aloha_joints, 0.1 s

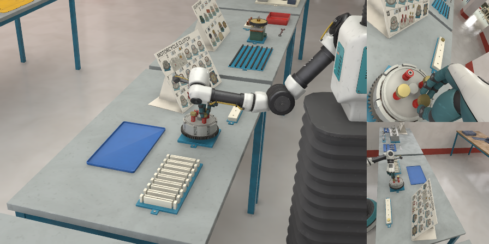R joints 34 -5 65 -42 -111 102, 500 -293 129, 0 -1 -100, -34 -94 1, 18, tips 16 28 124, 24 60 126, 6 61 126, -10 43 56, -22 41 51. Torso joints 449. Base. Camera 482 1543 1054, 5 -88 -47, -100 -6 1
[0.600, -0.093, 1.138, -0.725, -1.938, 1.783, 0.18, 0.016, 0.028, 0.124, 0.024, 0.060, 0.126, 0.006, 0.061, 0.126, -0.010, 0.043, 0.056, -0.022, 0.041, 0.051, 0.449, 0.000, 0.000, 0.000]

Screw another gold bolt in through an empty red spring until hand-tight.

[0.556, -0.101, 1.209, -0.752, -1.880, 1.654, 0.23, 0.016, 0.025, 0.124, 0.024, 0.064, 0.126, 0.005, 0.065, 0.126, -0.010, 0.044, 0.055, -0.021, 0.041, 0.051, 0.449, 0.000, 0.000, 0.000]
